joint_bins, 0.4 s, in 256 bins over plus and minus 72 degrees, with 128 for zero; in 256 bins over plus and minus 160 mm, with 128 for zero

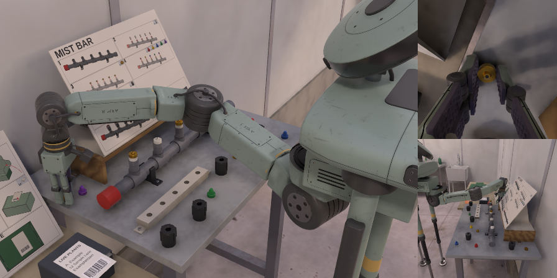R joints 18 104 -89 70 -77 95 -152, 812 195 19, 0 1 -100, 43 -91 -1, 20. Torso joints 578. Base. Camera -32 819 798, 46 -71 -53, -84 -55 0

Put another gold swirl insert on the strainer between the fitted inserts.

130 137 133 125 134 137 133 23 128 128 128 128
